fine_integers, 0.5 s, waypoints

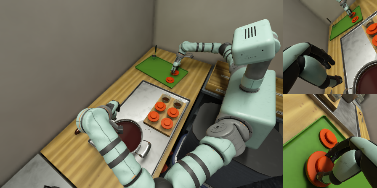R 495 -331 33, 0 0 -100, 20 98 0, 33, tips 13 15 104, 18 60 105, 3 60 105. L 521 357 264, 10 -14 -98, -37 91 -17, 27, tips 12 -19 105, 17 -58 105, 4 -59 105. Base. Camera 246 563 772, 36 -54 -76, -84 -54 -2
49543,-33071,3348,-3219,-31240,13,3285,1290,1457,10442,1766,6020,10520,308,5984,10507,52087,35685,26421,-5969,30000,-2481,2656,1243,-1948,10477,1749,-5847,10539,360,-5881,10510,0,0,0

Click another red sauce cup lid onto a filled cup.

49007,-26334,9308,-4022,-31069,-33,1839,1275,2324,10341,1721,5471,10437,334,5593,10461,52052,35716,26437,-5967,30002,-2495,2620,1240,-1958,10477,1679,-5835,10520,362,-5887,10508,2,-6,-3
